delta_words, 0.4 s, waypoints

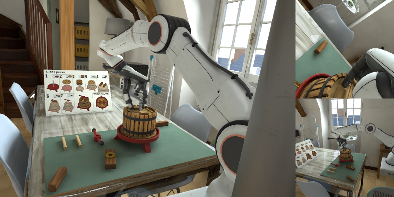R -27 279 925, 16 95 -26, 88 -2 47, 22, tips 20 36 176, 21 95 178, 9 64 89, -14 61 79, -31 59 73. Base. Camera 463, 2 25 97, 100 -9 0

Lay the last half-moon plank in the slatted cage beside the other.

R down 1 tipaway 0 open 11t502491500i500507500m500497514r500496512l501497509 B500500500
